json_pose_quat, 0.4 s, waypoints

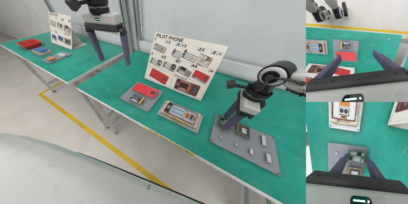R 495 -233 37, 0 0 -100, 97 -23 0, 69. L 520 335 236, 0 0 -100, 0 100 0, 128. Base. Camera 144 24 464, 62 20 -76, 31 -95 0
{"right": {"position": [0.495, -0.233, 0.037], "rotation": [0.001, -0.784, -0.621, 0.001], "gripper": 0.069}, "left": {"position": [0.520, 0.335, 0.236], "rotation": [0.001, -0.001, 1.000, 0.000], "gripper": 0.128}, "base": [0.000, 0.000, 0.000]}

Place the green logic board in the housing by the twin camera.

{"right": {"position": [0.495, -0.233, 0.050], "gripper": 0.066}, "left": {"position": [0.519, 0.335, 0.235]}}
